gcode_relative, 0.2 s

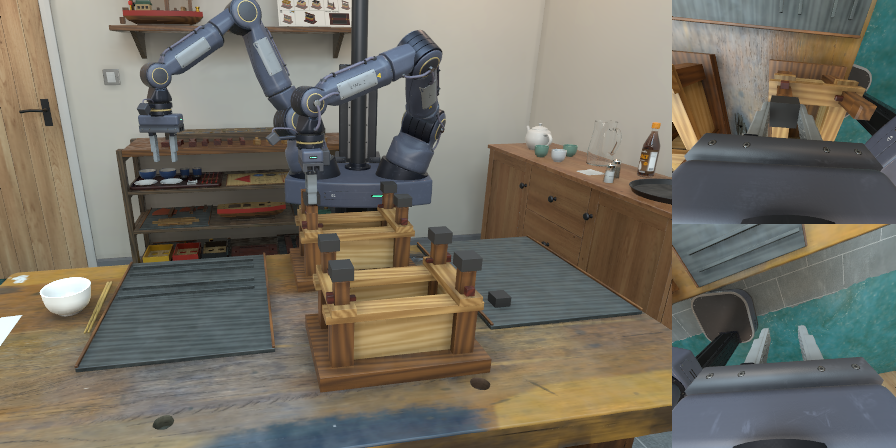R 248 -554 280, 0 0 -100, -1 -100 0, 40. L 469 -121 234, 0 1 -100, -98 -20 -1, 37. Base. Camera 1590 -26 562, -94 -3 -34, -3 100 0

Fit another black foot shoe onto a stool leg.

T2 G91 G1 X0.2 Y0.0 Z-8.8 A0.0 B0.0 C0.0 S0.0
